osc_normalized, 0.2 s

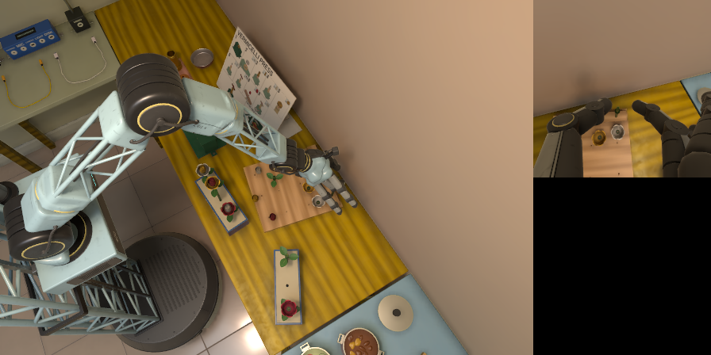R 875 -165 262, 63 -25 -73, -31 -95 5, 34, tips 0 -30 176, 30 124 157, 0 27 178, -30 124 157. Base. Camera 468 -498 1401, 16 36 -92, 87 -49 -4

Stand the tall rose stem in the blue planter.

[0.025, 0.013, -0.056, 0.000, 0.000, 0.000, 0.56, 0.000, 0.000, 0.000, 0.000, 0.000, 0.000, 0.000, 0.000, 0.000, 0.000, 0.000, 0.000, 0.000, 0.000, 0.000]
